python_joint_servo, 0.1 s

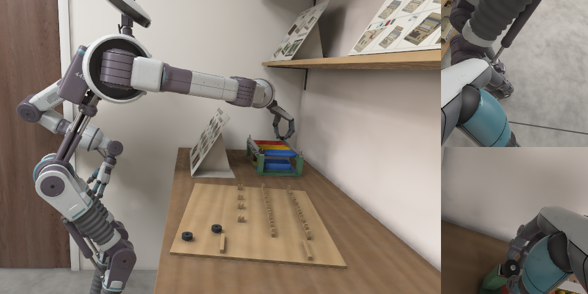R joints 108 4 -88 53 46 -85 88, 964 51 946, 0 0 -100, 81 -58 0, 21, tips 15 36 153, 35 79 154, 8 75 153. L joints -34 35 8 128 49 -87 -62, -4 355 619, -53 33 -78, -1 92 40, 119, tips 21 14 152, 30 -130 154, 6 -130 154. Torso joints 456. Base. Camera -115 -1417 1280, 42 88 -23, 91 -42 6
right.servo_j([1.884, 0.070, -1.528, 0.932, 0.797, -1.476, 1.529])
right.gripper.move(0.021)
right.move_thumb(0.015, 0.036, 0.153)
right.move_index(0.035, 0.079, 0.154)
right.move_middle(0.008, 0.075, 0.153)
left.servo_j([-0.600, 0.615, 0.136, 2.231, 0.864, -1.515, -1.075])
left.gripper.move(0.119)
left.move_thumb(0.021, 0.014, 0.152)
left.move_index(0.030, -0.130, 0.154)
left.move_middle(0.006, -0.130, 0.154)
torso.move(0.456)
base.move(0.000, 0.000, 0.000)

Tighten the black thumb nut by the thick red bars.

right.servo_j([1.883, 0.067, -1.527, 0.928, 0.799, -1.473, 1.525])
right.gripper.move(0.023)
right.move_thumb(0.017, 0.035, 0.153)
right.move_index(0.034, 0.081, 0.154)
right.move_middle(0.008, 0.078, 0.154)
base.move(0.000, 0.000, -0.001)
